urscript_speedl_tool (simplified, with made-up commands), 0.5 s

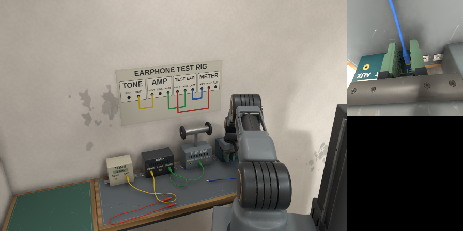R 252 704 1149, -3 100 9, -95 0 -31, 19. Base. Camera 1526, -1 38 93, 100 3 0

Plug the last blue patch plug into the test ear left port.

speedl(in_tool([0.022, 0.006, -0.059, -0.02, -0.01, -0.09]), a=5)
rq_move(145)
set_base([0.000, 0.000, 0.000])
